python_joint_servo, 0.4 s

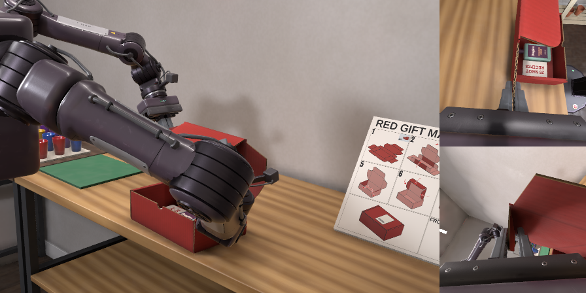R joints 54 57 -96 97 43 25 -39, 564 -92 211, 55 79 27, 42 2 -91, 16. L joints 109 41 -123 79 -44 43 -126, 594 160 169, 2 -57 -82, -100 -5 1, 2. Torso joints 756. Base. Camera -219 -995 543, 62 74 -26, 77 -64 3
right.servo_j([0.934, 0.988, -1.671, 1.698, 0.742, 0.437, -0.678])
right.gripper.move(0.016)
left.servo_j([1.897, 0.715, -2.148, 1.373, -0.763, 0.742, -2.196])
left.gripper.move(0.002)
torso.move(0.756)
base.move(0.000, 0.000, 0.000)

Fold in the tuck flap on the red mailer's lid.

right.servo_j([0.934, 1.180, -1.712, 1.794, 0.695, 0.508, -0.725])
right.gripper.move(0.046)
left.servo_j([1.896, 0.717, -2.147, 1.374, -0.764, 0.745, -2.195])
left.gripper.move(0.000)
